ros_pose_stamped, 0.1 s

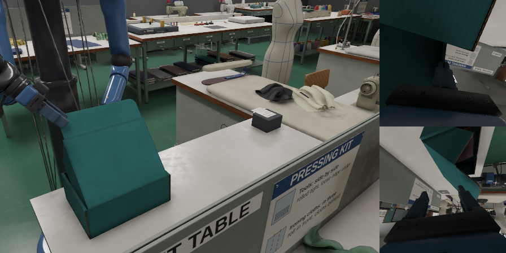R 500 -138 354, 31 60 -73, -95 20 -24, 72. L 440 119 171, 98 10 -14, -11 99 -9, 2. Base. Camera 1297 -301 724, -70 55 -46, 60 80 3
right_pose: {position: {x: 0.5003, y: -0.1382, z: 0.3535}, orientation: {x: -0.619, y: 0.696, z: 0.130, w: 0.340}}
right_gripper: {position: 0.0722}
left_pose: {position: {x: 0.4400, y: 0.1191, z: 0.1713}, orientation: {x: -0.074, y: 0.752, z: 0.002, w: 0.655}}
left_gripper: {position: 0.0022}
base: {forward: 0.0000, left: 0.0000, turn_left: 0.000}

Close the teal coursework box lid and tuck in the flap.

right_pose: {position: {x: 0.5047, y: -0.0944, z: 0.3624}, orientation: {x: -0.635, y: 0.687, z: 0.141, w: 0.325}}
left_pose: {position: {x: 0.4399, y: 0.1196, z: 0.1711}, orientation: {x: -0.075, y: 0.752, z: 0.001, w: 0.655}}
left_gripper: {position: 0.0002}
base: {forward: -0.0002, left: 0.0001, turn_left: 0.000}
